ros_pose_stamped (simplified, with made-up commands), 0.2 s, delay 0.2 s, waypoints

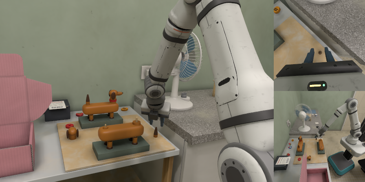R 520 -283 76, 26 -47 -85, -88 -48 0, 36. Camera -6 389 445, 67 -69 -26, -70 -71 5
pose: {position: {x: 0.5203, y: -0.2825, z: 0.0764}, orientation: {x: 0.826, y: -0.491, z: 0.239, w: 0.140}}
gripper: {position: 0.0362}

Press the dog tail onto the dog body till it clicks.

pose: {position: {x: 0.5205, y: -0.2834, z: 0.0490}, orientation: {x: 0.826, y: -0.491, z: 0.239, w: 0.140}}
gripper: {position: 0.0355}
